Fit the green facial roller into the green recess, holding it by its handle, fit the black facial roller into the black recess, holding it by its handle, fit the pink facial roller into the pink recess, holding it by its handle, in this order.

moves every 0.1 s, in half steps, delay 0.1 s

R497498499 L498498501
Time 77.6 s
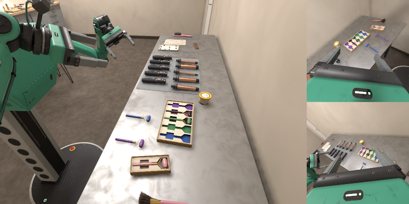C539 R462547370576542550544524414110e406582270 L464584462559551438419541457110e400628545

R498500501
R505504507501500502500
R515510516503500507500e515500511
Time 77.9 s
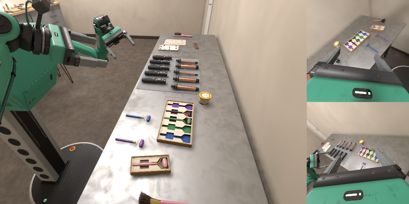C539 R462548370576542550544525414110e407582271 L464584462559551438419541457110e400628545

R527518524504502511500e521496515
R537528533506504515500e530500522
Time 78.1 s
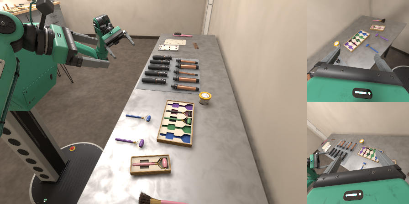C539 R464549372574544551543527414110e409582272 L464584462559551438420541457110e400628545

R546538544507504519500e538498530
R554552556507506523500e545494538
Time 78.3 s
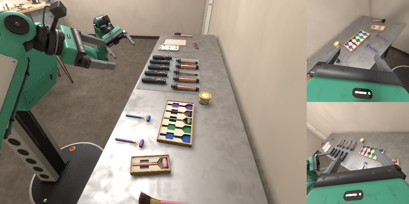C539 R470554377572548551539533414110e413582275 L464584462559551438420541457110e400628545

R560564564506508526500e551490547
R561578573504510526500e557494557
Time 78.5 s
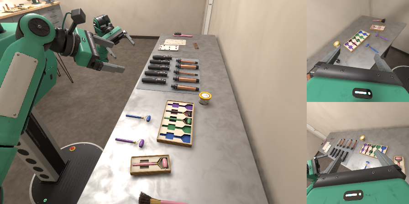C539 R477561383568553550533539414110e418581280 L464584462559551438420541457110e400628545

R563590578500512526500e559488561
R563604583495514526500e559482567
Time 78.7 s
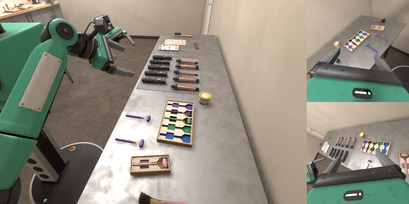C539 R482567389566558548527541413110e424580286 L464584462559551438420541457110e401628545

R560614581493518524500e557476572
R556624575488520520500e555478579
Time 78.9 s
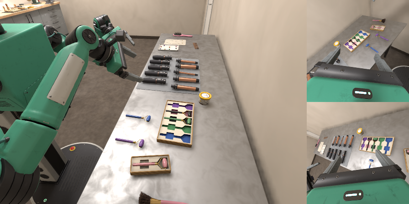C539 R490579398562565543519542411110e430577294 L464584462559551438420541457110e400628545

R554630565484520515500e551472581
R552630550480522510500e547468580
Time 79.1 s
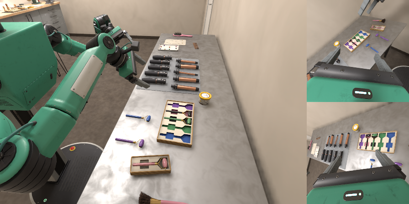C539 R497596408560573533507537407110e436574302 L464584462559551438420541457110e400628545

R553624535478524504500e542466584 Le502500499
R551614521476522499500e538470584
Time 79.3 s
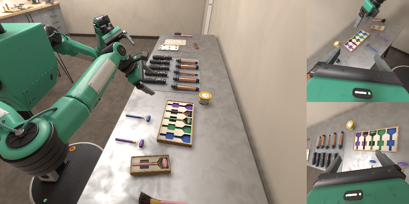C539 R502606411560576525500531405110e440571310 L464584462559551438420541457110e401628545

R550600506476520494500e530466581
R551588493476520488500e525468580
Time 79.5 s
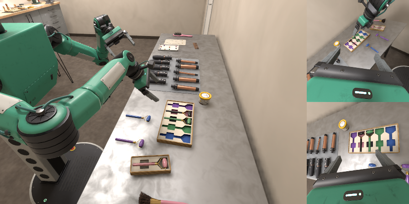C539 R508618413562577513493523403110e444567319 L464584462559551438420541457110e400628545

R554568483477518485500e519466576
R551550477478514483500e515468571
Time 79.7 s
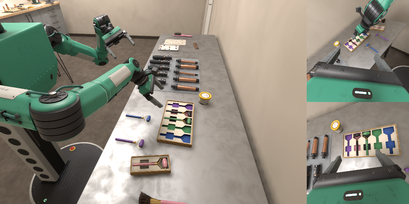C539 R513627412566575502487515402110e446564327 L464584462559551438420541457110e401628545

R548534475480512482500e510476558 L497498497
R544518474483510483500e508480553
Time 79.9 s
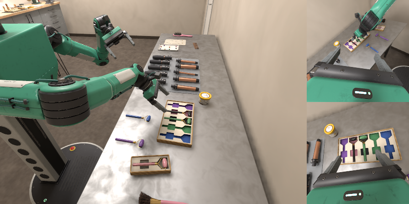C539 R519632409571571493483508402110e447561333 L464584462559551438419541457110e400628545

R535510475485508484500e505484545
R529502480490506487500e503486535
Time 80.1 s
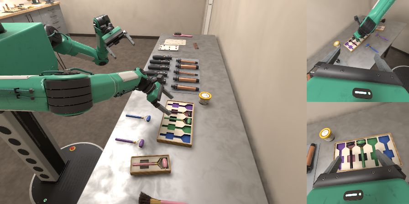C539 R524634407574566486479503402110e448559338 L464584462559551438420541457110e400628545

R521500487494504490500e501492525
R512498491
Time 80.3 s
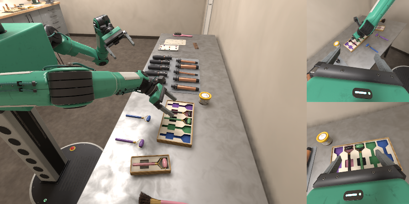C539 R527634405577561482477501403110e448557340 L464584462559551438420541457110e400628545

hold
R499496496499500498500
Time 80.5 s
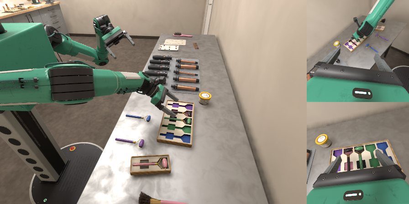C539 R528634404577561482477500403110e448557340 L464584462559551437419541457110e400628545

hold
hold
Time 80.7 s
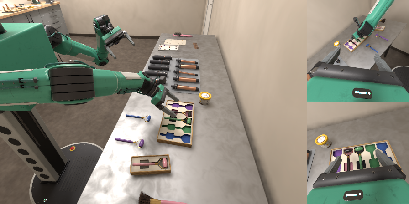C539 R528634404578560482477500403110e448557341 L464584462559551438420541457110e400628545

hold
R497498499
R497496497
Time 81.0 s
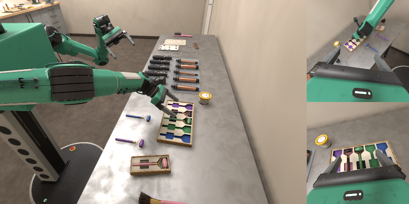C539 R528634404578560482477500403110e448557341 L464584462559551438420541457110e400628545

hold
R497496497
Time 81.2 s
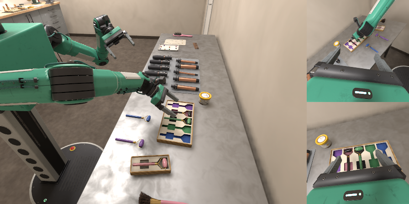C539 R528634404578560482477500403110e448557340 L464584462559551438420541457110e400628545

hold
hold
R497500499500500500460
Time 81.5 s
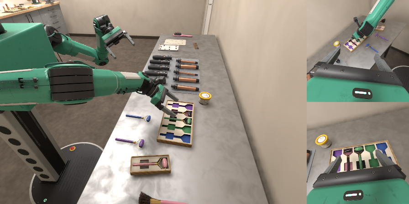C539 R528634404578560482477500403110e448557340 L464584462559551437420541457110e400628545

R495510498500500500460
R493522498500500500460
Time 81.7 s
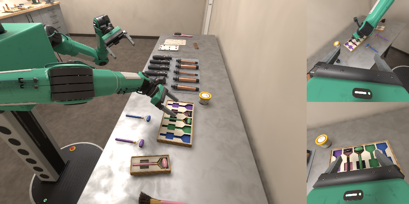C539 R528635404578560482477500403084e448558340 L464584462559551437420541457110e400628545

R492536497502500499460
R492544497502500499460
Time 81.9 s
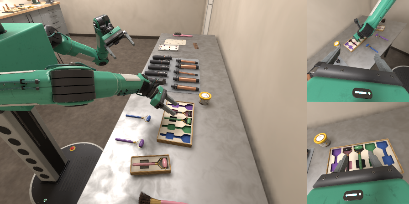C539 R527640404578560482477501403034e448560341 L464584462559551437420541457110e400628545

R492540497502500499469
R493530498
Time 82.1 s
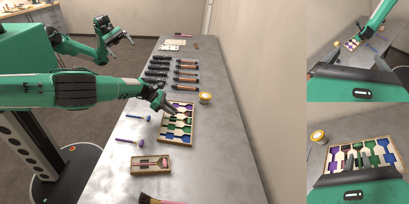C539 R527643404578560482477501403014e449563341 L464584462559551438419541457110e400628545

R495518498
R497508499
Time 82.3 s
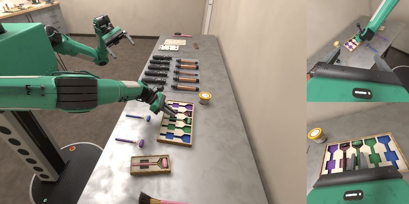C539 R526646404578560482477501403014e449565341 L464584462559551437420541457110e400628545

hold
R497500499
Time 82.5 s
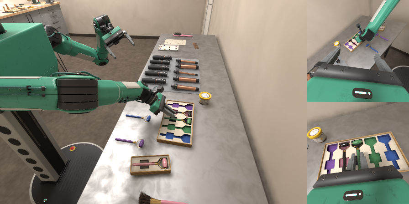C539 R526646404578560482477501403014e449565341 L464584462559551437420541457110e400628545

Re501498508
hold
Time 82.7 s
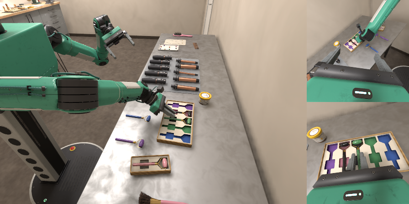C539 R526646404578560482477501403014e449565341 L464584462559551438419541457110e400628545

hold
hold
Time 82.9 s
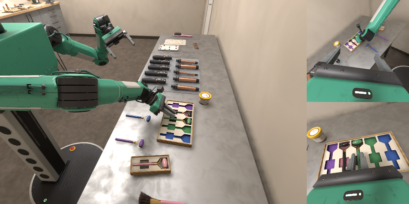C539 R526646404578560482477501403014e449565342 L464584462559551437420541457110e400628545

R497506499
R497516499
R497522497
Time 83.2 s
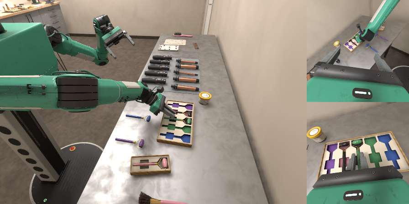C539 R526648404578560482477501403014e449566342 L464584462559551438420541457110e400628545

R499518496
R499514498499500498500
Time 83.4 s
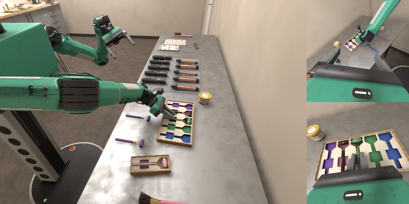C539 R526650404578560482477501403014e449568342 L464584462559551437419541457110e400628545

R497512499
R496508500
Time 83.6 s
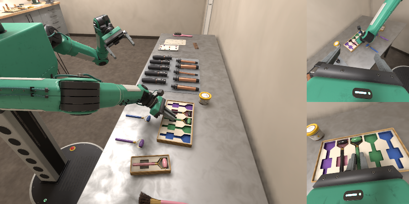C539 R526651404578559482477501403014e449569343 L464584462559551438420541457110e400628545

R497502499
R499500498
